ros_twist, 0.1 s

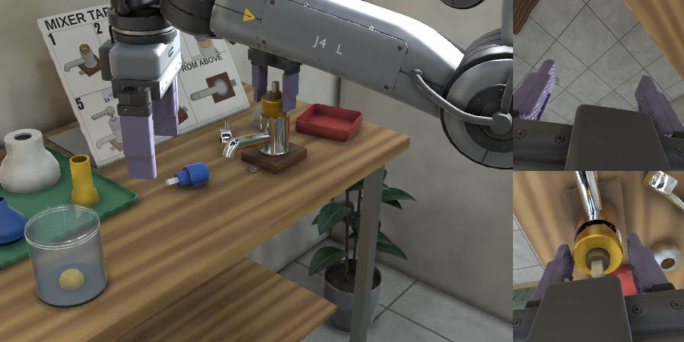R 342 -412 978, 0 0 -100, 81 -59 0, 63. L 426 114 1134, 0 0 -100, 0 -100 0, 94. Base. Camera 238 740 1453, 11 -87 -48, -99 -12 0

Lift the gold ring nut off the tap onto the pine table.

right_twist: {linear: {x: -0.006, y: -0.003, z: -0.001}, angular: {x: 0.00, y: 0.01, z: -2.09}}
right_gripper: {position: 0.063}
left_twist: {linear: {x: 0.000, y: 0.000, z: 0.000}, angular: {x: 0.00, y: 0.00, z: 0.00}}
left_gripper: {position: 0.094}
cmd_vel: {linear: {x: 0.000, y: 0.000}, angular: {z: 0.00}}
